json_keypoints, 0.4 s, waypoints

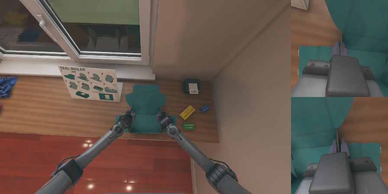R 442 -120 778, 50 7 -87, 4 -100 -5, 13. L 445 114 780, 49 -7 -87, -5 -100 5, 6. Base. Head 0 69. Camera 216 0 1721, 36 0 -93, 0 -100 0
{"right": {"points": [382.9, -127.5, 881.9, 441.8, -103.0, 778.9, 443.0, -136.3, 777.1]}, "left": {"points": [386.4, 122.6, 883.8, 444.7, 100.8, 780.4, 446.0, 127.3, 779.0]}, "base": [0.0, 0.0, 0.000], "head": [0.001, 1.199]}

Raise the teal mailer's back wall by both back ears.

{"right": {"points": [385.4, -127.4, 883.3, 441.5, -94.9, 779.3, 443.3, -144.3, 776.7]}, "left": {"points": [386.8, 122.7, 882.4, 445.9, 104.4, 779.1, 446.9, 124.4, 778.0]}, "base": [0.0, 0.1, 0.000], "head": [0.003, 1.199]}
